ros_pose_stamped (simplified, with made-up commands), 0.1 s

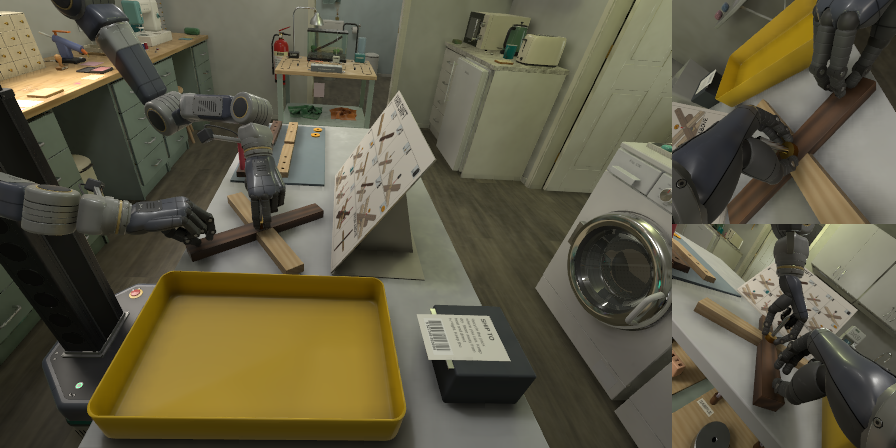R 379 -180 843, 46 21 -86, 78 36 50, 12, tips 15 34 124, 24 60 126, 6 60 125, -10 40 66, -21 39 60. L 486 -105 838, 0 0 -100, -32 95 0, 19, tips 18 -30 124, 24 -64 125, 5 -63 125, -10 -43 56, -22 -42 51. Base. Camera 615 -716 1276, 6 81 -58, 100 -2 6
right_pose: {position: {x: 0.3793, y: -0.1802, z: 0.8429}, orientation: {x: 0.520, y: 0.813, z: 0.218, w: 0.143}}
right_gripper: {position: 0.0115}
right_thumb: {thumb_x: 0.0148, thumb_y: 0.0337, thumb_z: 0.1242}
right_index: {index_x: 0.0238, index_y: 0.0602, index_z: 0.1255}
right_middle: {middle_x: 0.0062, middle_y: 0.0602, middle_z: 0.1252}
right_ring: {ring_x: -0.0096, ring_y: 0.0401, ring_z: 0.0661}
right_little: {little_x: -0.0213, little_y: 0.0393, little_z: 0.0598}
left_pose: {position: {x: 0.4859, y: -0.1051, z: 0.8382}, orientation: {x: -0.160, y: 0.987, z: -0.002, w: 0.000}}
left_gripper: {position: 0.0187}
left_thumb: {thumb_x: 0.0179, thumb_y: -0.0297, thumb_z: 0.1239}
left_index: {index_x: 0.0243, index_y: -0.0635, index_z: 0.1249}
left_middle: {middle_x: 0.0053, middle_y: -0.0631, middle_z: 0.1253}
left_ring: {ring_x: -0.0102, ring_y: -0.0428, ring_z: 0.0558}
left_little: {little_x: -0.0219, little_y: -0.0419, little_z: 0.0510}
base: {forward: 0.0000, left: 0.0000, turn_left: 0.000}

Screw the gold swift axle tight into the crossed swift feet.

right_pose: {position: {x: 0.3790, y: -0.1797, z: 0.8377}, orientation: {x: 0.520, y: 0.814, z: 0.216, w: 0.141}}
right_gripper: {position: 0.0219}
right_thumb: {thumb_x: 0.0149, thumb_y: 0.0237, thumb_z: 0.1262}
right_index: {index_x: 0.0233, index_y: 0.0605, index_z: 0.1249}
right_middle: {middle_x: 0.0062, middle_y: 0.0600, middle_z: 0.1250}
right_ring: {ring_x: -0.0096, ring_y: 0.0403, ring_z: 0.0665}
right_little: {little_x: -0.0210, little_y: 0.0394, little_z: 0.0601}
left_pose: {position: {x: 0.4857, y: -0.1055, z: 0.8375}, orientation: {x: -0.088, y: 0.996, z: -0.002, w: 0.001}}
left_gripper: {position: 0.0040}
left_thumb: {thumb_x: 0.0119, thumb_y: -0.0597, thumb_z: 0.1119}
left_index: {index_x: 0.0216, index_y: -0.0480, index_z: 0.1191}
left_middle: {middle_x: 0.0055, middle_y: -0.0478, middle_z: 0.1184}
left_ring: {ring_x: -0.0104, ring_y: -0.0430, ring_z: 0.0554}
left_little: {little_x: -0.0213, little_y: -0.0415, little_z: 0.0511}
base: {forward: 0.0000, left: -0.0001, turn_left: 0.000}
